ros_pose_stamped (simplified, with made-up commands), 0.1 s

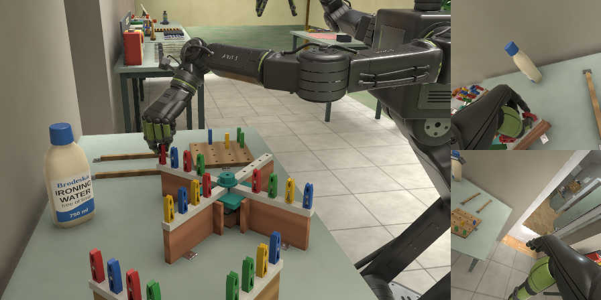R 353 -383 383, 0 0 -100, 100 0 0, 96, tips 15 -12 123, 21 106 124, 4 106 125, -13 107 122, -28 104 102. L 664 218 126, 1 0 -100, -68 -73 0, 0, tips 16 -36 123, 17 -57 124, 6 -44 70, -10 -40 62, -21 -40 56. Base. Camera 506 1062 464, 1 -93 -38, -100 -2 0
right_pose: {position: {x: 0.3527, y: -0.3831, z: 0.3830}, orientation: {x: -0.707, y: -0.707, z: 0.001, w: 0.003}}
right_gripper: {position: 0.0960}
right_thumb: {thumb_x: 0.0149, thumb_y: -0.0121, thumb_z: 0.1231}
right_index: {index_x: 0.0211, index_y: 0.1057, index_z: 0.1242}
right_middle: {middle_x: 0.0039, middle_y: 0.1063, middle_z: 0.1253}
right_ring: {ring_x: -0.0125, ring_y: 0.1067, ring_z: 0.1216}
right_little: {little_x: -0.0282, little_y: 0.1044, little_z: 0.1022}
left_pose: {position: {x: 0.6643, y: 0.2177, z: 0.1260}, orientation: {x: 0.930, y: -0.368, z: 0.005, w: 0.000}}
left_gripper: {position: 0.0000}
left_thumb: {thumb_x: 0.0157, thumb_y: -0.0357, thumb_z: 0.1232}
left_index: {index_x: 0.0167, index_y: -0.0572, index_z: 0.1243}
left_middle: {middle_x: 0.0064, middle_y: -0.0437, middle_z: 0.0702}
left_ring: {ring_x: -0.0099, ring_y: -0.0401, ring_z: 0.0621}
left_little: {little_x: -0.0208, little_y: -0.0396, little_z: 0.0559}
base: {forward: 0.0000, left: 0.0000, turn_left: 0.000}

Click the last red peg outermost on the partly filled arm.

right_pose: {position: {x: 0.3527, y: -0.3833, z: 0.3829}, orientation: {x: -0.707, y: -0.707, z: 0.001, w: 0.002}}
right_thumb: {thumb_x: 0.0149, thumb_y: -0.0120, thumb_z: 0.1231}
left_pose: {position: {x: 0.6639, y: 0.2177, z: 0.1250}, orientation: {x: 0.934, y: -0.358, z: 0.005, w: 0.000}}
left_thumb: {thumb_x: 0.0160, thumb_y: -0.0447, thumb_z: 0.1204}
left_index: {index_x: 0.0180, index_y: -0.0493, index_z: 0.1215}
left_middle: {middle_x: 0.0064, middle_y: -0.0437, middle_z: 0.0672}
left_ring: {ring_x: -0.0098, ring_y: -0.0402, ring_z: 0.0601}
left_little: {little_x: -0.0205, little_y: -0.0397, little_z: 0.0544}
base: {forward: 0.0000, left: 0.0001, turn_left: 0.000}
